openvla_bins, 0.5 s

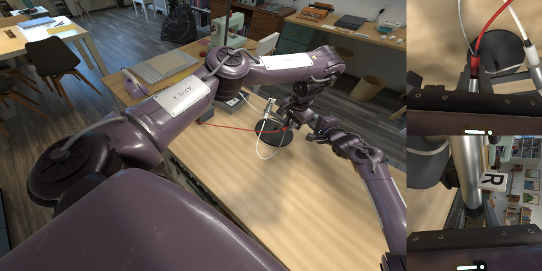R 478 -77 687, -2 -55 83, -14 -82 -55, 31. L 357 -39 646, 15 56 81, -41 -71 57, 14. Base. Head 42 52. Camera 626, 0 -61 -79

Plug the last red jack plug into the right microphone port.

129 128 129 128 128 128 50 109 137 124 128 128 128 0 129 128 127 128 128
